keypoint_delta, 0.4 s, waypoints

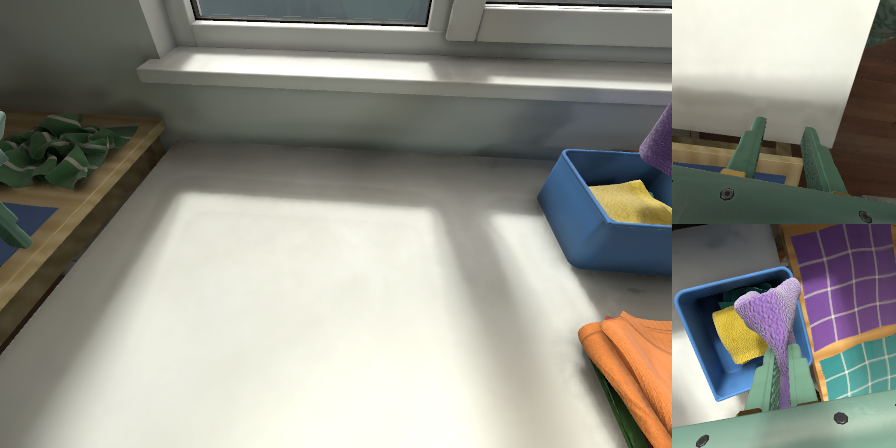R 530 191 418, 31 95 11, 95 -29 -13, 10. L -328 245 197, 0 100 -1, -17 -1 -98, 36. Base. Head 6 46. Camera 461, 0 72 70, 100 0 0

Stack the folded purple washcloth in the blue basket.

R531576503540490474527485476 L500500500 B500500500 E501500
